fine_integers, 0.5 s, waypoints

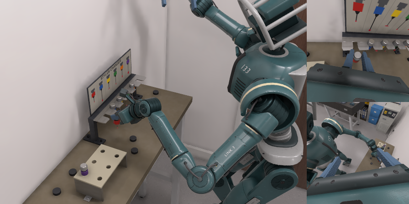R 377 -80 532, -21 77 -61, 89 41 21, 110. L 586 116 144, 71 -41 -57, -50 -86 0, 24. Base. Camera 285 1154 982, 12 -80 -59, -99 -15 1
37744,-8033,53159,-11695,-20530,-8288,11000,58628,11594,14428,25025,-6772,13008,2423,0,0,0

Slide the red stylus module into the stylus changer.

37745,-8031,53152,-11696,-20528,-8289,11000,60218,11143,14367,25018,-6764,13025,40,-1,2,0
